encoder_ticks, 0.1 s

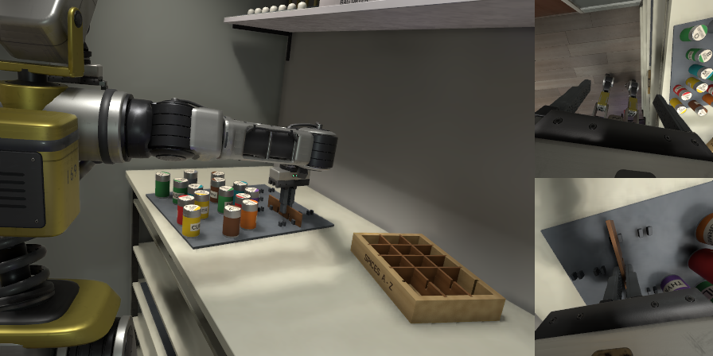R joints 66 76 -71 77 -94 84 157, 421 -524 36, 0 0 -100, -39 92 0, 9. L joints 117 20 -91 93 -64 97 -106, 402 37 272, 0 0 -100, 0 -100 0, 110. Torso joints 395. Base. Camera -685 -275 444, 95 -16 -27, -14 -99 10
2797,2913,1235,2925,973,3003,3836,9,3381,2277,1007,3103,1319,3146,839,110,395,0,0,2048

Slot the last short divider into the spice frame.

2797,2913,1235,2925,973,3003,3836,0,3381,2277,1007,3103,1319,3146,839,110,395,0,0,2048
